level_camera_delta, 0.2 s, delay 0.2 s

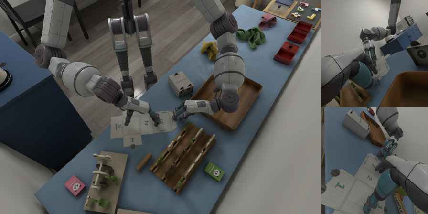R -94 795 443, 2 97 -24, 100 0 8, 119, tips 22 -14 152, 30 129 154, 6 130 155. L 95 800 476, -56 83 -7, 82 56 11, 13, tips 22 -41 153, 30 -75 154, 6 -75 154. Base. Camera 1631, 0 83 56, 100 0 0

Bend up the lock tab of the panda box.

R500517500500500500500t500501501i500501500m500500500 L500504500500500500501t499501500i500499500m500500500 B500500500
